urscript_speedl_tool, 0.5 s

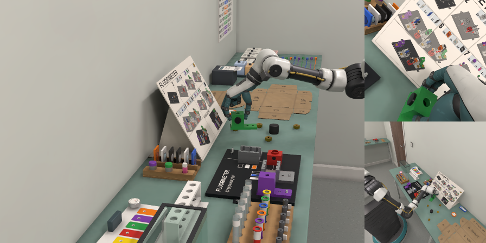R 180 582 1669, 0 100 1, -100 0 6, 38, tips 15 19 124, 24 72 125, 7 73 125, -10 41 57, -21 40 52. Base. Camera 670, -1 34 94, 100 3 0

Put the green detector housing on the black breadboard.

speedl(in_tool([0.088, 0.021, -0.002, 0.00, 0.01, -0.67]), a=5)
rq_move(193)
set_thumb([0.000, 0.000, 0.000])
set_index([0.000, 0.000, 0.000])
set_middle([0.000, 0.000, 0.000])
set_ring([-0.002, 0.003, -0.002])
set_little([-0.001, 0.003, -0.001])
set_base([0.000, 0.000, 0.000])
